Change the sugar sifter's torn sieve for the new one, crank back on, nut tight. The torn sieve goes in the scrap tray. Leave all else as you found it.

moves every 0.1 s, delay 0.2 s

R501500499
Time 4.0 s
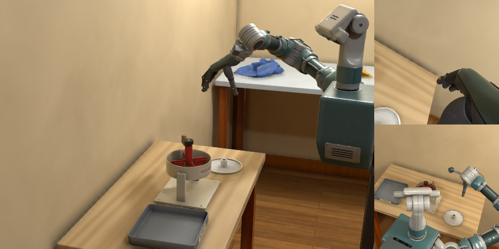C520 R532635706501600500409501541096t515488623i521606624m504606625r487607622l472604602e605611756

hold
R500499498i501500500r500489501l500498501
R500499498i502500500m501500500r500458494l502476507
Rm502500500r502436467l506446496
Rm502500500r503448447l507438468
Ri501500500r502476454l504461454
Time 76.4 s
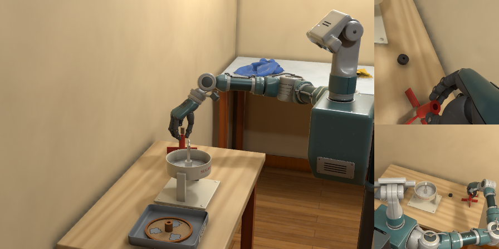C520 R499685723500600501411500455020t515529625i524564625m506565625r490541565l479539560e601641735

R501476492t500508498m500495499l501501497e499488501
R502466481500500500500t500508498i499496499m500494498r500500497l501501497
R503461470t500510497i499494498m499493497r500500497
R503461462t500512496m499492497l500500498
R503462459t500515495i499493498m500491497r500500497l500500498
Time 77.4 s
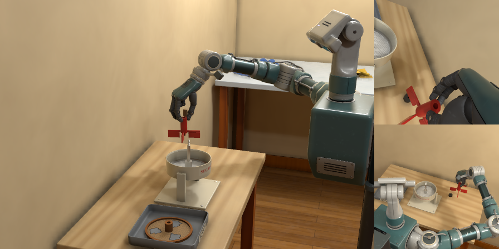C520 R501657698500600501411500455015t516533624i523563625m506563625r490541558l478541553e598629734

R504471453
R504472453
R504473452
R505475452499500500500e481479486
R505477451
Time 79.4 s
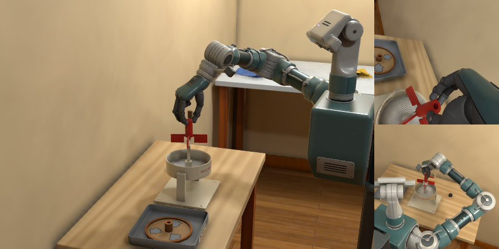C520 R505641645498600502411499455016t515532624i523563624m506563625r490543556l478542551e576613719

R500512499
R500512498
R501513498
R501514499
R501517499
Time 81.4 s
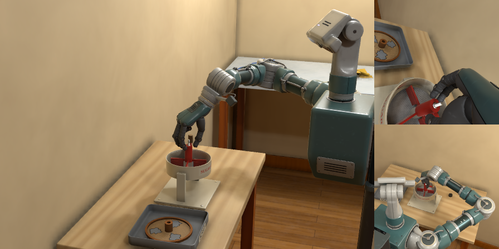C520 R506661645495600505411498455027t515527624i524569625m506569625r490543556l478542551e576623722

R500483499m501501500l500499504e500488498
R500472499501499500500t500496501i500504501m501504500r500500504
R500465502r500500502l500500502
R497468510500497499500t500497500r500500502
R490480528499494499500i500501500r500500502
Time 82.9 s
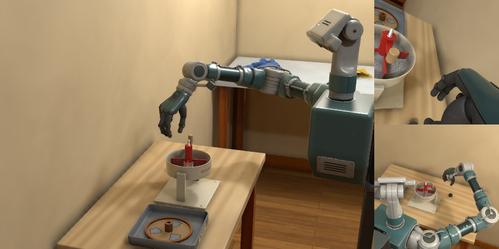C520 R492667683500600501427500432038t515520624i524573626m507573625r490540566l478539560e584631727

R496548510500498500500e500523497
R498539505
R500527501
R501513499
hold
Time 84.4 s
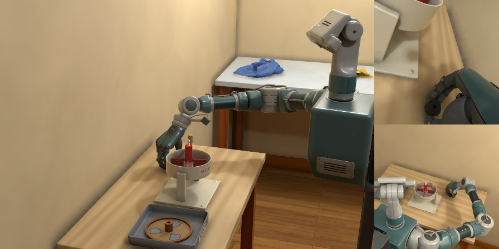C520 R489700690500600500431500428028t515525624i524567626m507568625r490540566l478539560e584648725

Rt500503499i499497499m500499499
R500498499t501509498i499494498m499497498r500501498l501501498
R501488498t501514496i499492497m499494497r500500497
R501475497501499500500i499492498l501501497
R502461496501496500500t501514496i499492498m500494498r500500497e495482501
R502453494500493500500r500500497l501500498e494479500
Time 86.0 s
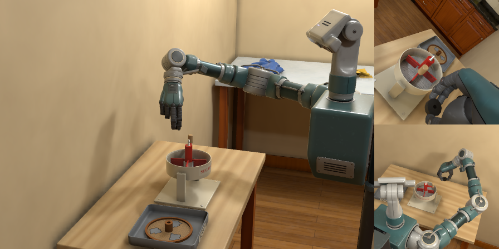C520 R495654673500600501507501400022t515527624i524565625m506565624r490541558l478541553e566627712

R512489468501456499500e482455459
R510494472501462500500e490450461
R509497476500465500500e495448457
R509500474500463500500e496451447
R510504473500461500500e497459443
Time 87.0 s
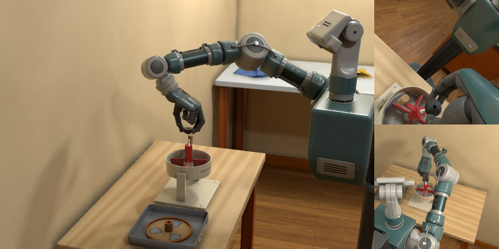C520 R505648645500600500600500490022t514527624i524564626m506564624r490542556l478542551e554592671

hold
R501499499500500500500
hold
R500501499501500499500
R500504499503500499500e497503491
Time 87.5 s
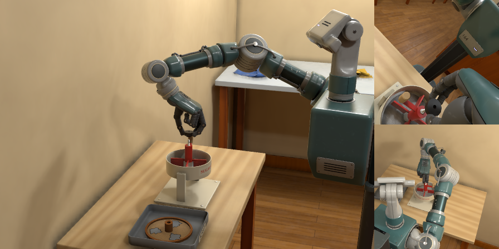C520 R505650645500600500600500495022t514527624i524564626m506564624r490542556l478542551e554593671

R500507500505500499500e497502488
R501508499e497503493
R501508499e496507500
R501508500e496509505
R501508500e496509505
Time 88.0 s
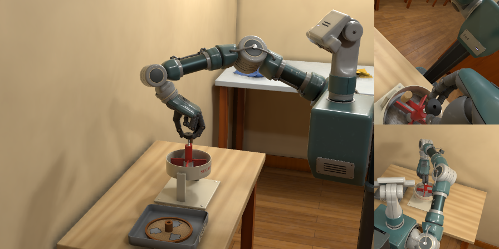C520 R505652645501600505600499495022t514527624i524564626m506564624r490542556l478542551e553593668

R501508499500500500500t502514497i498491497m500495499r499501500e496509504
R501507499e497508503
Re498506502
hold
hold
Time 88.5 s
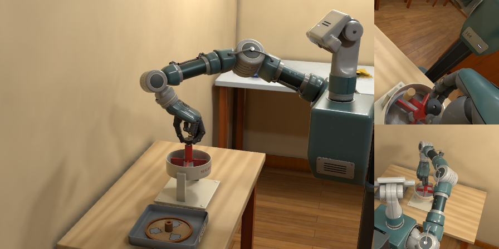C520 R505656645502600505600499495022t515528624i524564625m506565625r490543556l478542551e552597670

Rt502512497
R500501500499504500500m500496499
R500501500497515501500t502511497i498492498e500510519
R501500500496529502500e503517537
R501500500497543502500e508524551
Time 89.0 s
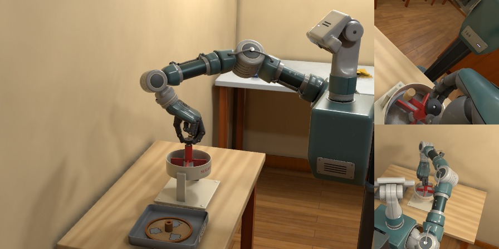C520 R505656645502600504600499491022t514527624i524564625m506565625r489543556l478542551e552597671

R501500500499553501500e514525556
R501500500499557500500e521526558
R501500500499558500500e527519555
R500499500499558501500t502513497i499491497m500495498
R500499499500558501500e537490542
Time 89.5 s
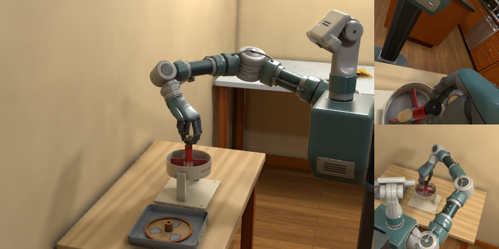C520 R505657645501600501561500421022t514527624i524565626m506565625r489543556l478542551e557607695

R501499499500558500500
R501499499499557500500e538469523
R501500499499555501500
R501500498500553501500e530445492
R501500497500550500500
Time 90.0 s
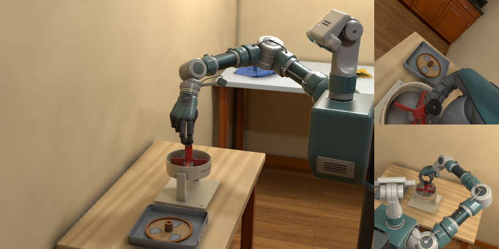C520 R505657645501600500466501406022t514527624i524564625m506565625r489543556l478542551e575602714

R501500497500548500500e519425447
R501500497500544500500
R502500497500540500500t505513497e513435410
R501501498500537500500
R501501499501536500500e506470420
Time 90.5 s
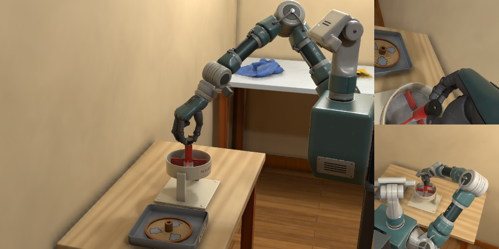C520 R505657645501600500407501463022t512527624i524563625m506565625r489543556l478542551e586569697

R502501499501539500500e502486439
R501501499501542500500t507513497e497495455
R501501499501546500500e490503469
R501501498501551500500e480511486
R501502498500556499500e469519498
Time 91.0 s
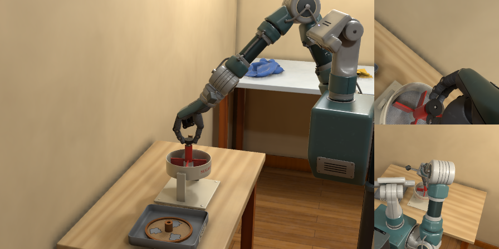C520 R505656645500600500404500530022t513528624i524564625m506566625r489543556l478542551e589555661

R500502498500558499500e460526505
R500501498501558499500e455534510
R500501498501558499500e454541513
R500501498500558499500e455548515
R500501498500558499500e457553517
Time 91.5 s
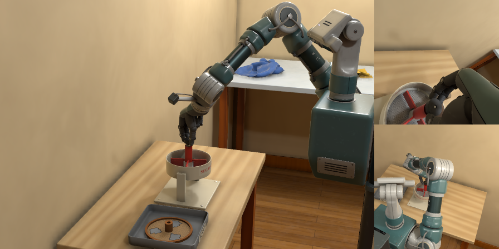C520 R505656645500600500471500596022t515528624i524565625m506566625r489543556l478542551e575564660

R500501498500553499500e463552517
R500501499500543499500e472546516
R501501499500529499500t502506499i499495499m500497499e483534512
R501501499500514500500t499500500i500499500m500499500e491521508
Rt500499500i500501500m500501500
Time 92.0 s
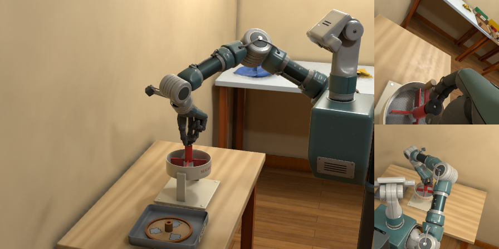C520 R505656645500600500555500583022t515528624i524565625m506566625r489543556l478542551e556588669

Rt500498500i500502500m500502500
Rt501498500i500502500m500503500
Rt500497500i500503500m500503500
Rt500498500
hold
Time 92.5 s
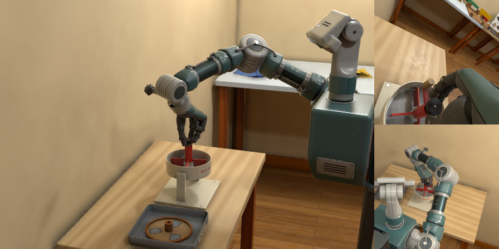C520 R505657645500600500561500579028t515525624i524568626m506568625r489543556l478542551e554593671

Rr500500503l500500502
R502500500i499501500r500498506l500500503
Rr500499504l500499503
Rr501497504l501498505
R501499500r500499505l501498504
Rl501499504
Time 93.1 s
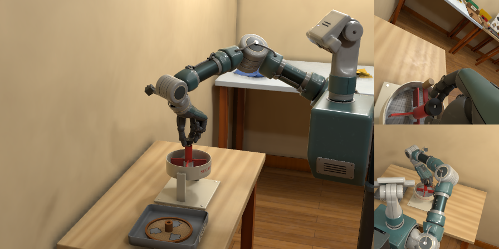C520 R505657645500600500561500579031t515524624i524570625m506570625r490542561l478541554e554593671

R501499500500498500500r500500502e498504502
R502499499500488500500r500500501e498508510
R502498499500475500500l500500501e499509516
R502498500500460500500
R501499500501450500500e514484518
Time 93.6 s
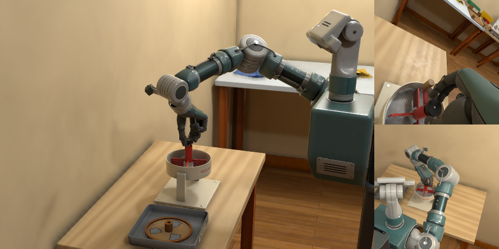C520 R505657645500600500556500583031t515524624i523570625m506570625r490540565l479539559e554594673

R501499499501444501500e520478521
R502499499500443500500
R502499500500443500500
R500499500500444500500
R500499499500444500500
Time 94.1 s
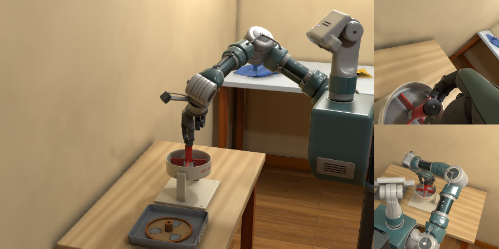C520 R505656645500600500474500596031t515524624i523570625m506570625r490540566l478539560e561588685

R501500499500443500500
R501500500500443501500e528520548
R500500500500444501500
R500499499500447501500
R500500499500451500500e516526527
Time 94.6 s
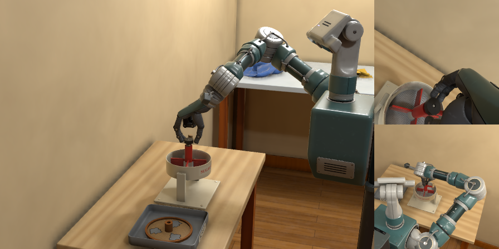C520 R505656645501600501404501529031t515524624i523570625m506570625r490540566l478539560e573594708

R499500499499453500500
R499500499499454500500
R499500499500455500500
R499499499500454500500
R500500499500453500500
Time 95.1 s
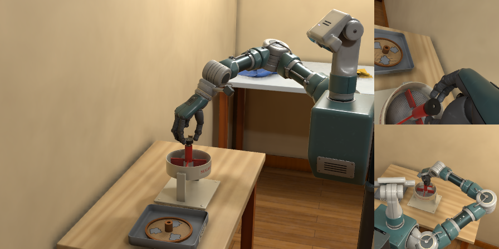C520 R505656645500600500417500445031t515524624i523570625m506570625r490540566l478539560e580607721

R500500499500450500500
R501501498501446500500
R500500498501443501500
R500500498500442501500e463507460
R501500498500442500500
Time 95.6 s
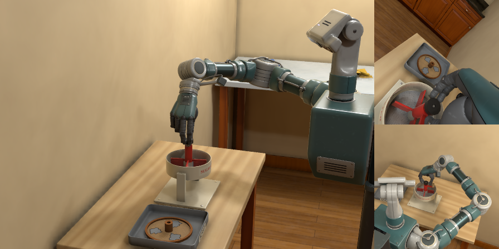C520 R505656645501600500488500401031t515524624i523570625m506570625r490540566l478539560e569622716

R502501498501443500500e469493453
R501501498502447500500e475483454
R501500498502453501500e482473459
R501500498502458501500t500502500i500497500m500498500e489462462
R501500499502463501500t500505500i500495500m500495500e495455463
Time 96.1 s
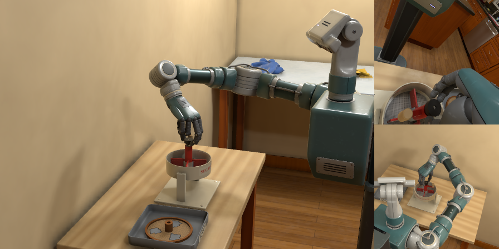C520 R505656645500600499571499429031t515524624i523570625m506570625r490540566l478539560e554621695

R501499500501468500500t501500500i500495500e499456463
R501499500501479500500t500501500i500499500m500500499
R501499500500492500500t500506498i500498499m500499499r500500499l501500499
R500500500500509500500t501513497i499496498m500497498r500500497l501500497
R500500500500524500500t501513497
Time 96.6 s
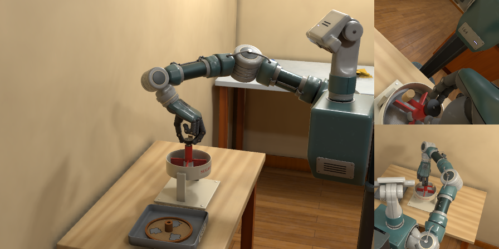C520 R505656645501600500599500490027t515524624i524566626m506566625r490540566l478539560e551602678

R501500500500539500500t502512498i499494499m500496499r500500497
R502500500500550500500r500500497l501500498e515512544
R502499500500556500500t502513497i499492499m499495499l501500498e519522554
R501499500500557500500t503516496i499492498m499494498r500500497l500500498
R501499500499557501500t503517495r500501497l500500498
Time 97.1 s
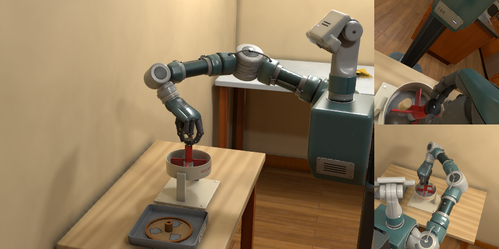C520 R505656645500600501584500445023t514527624i523566625m506565624r490540562l479540556e555604688

R501499499500557501500t504518495i499489497m500491497l500500498e537490542
R501499500499558501500r500501497l500501498e539479534
R501499499499557501500
R501499499499555501500e536461511
R501499499500553500500r500501499l500501499
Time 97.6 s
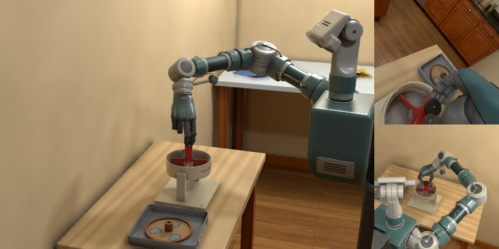C520 R505657645501600501499501400022t514528624i524565625m506565624r490541558l479540553e571604711

R501499498500551500500e526434472
R502500497500550500500t503516495i498490497m500492497r500501499l500501499
R502500497501546501500
R502500498501538501500t503515496i498491497m500493498r499501499
R502500499501532500500
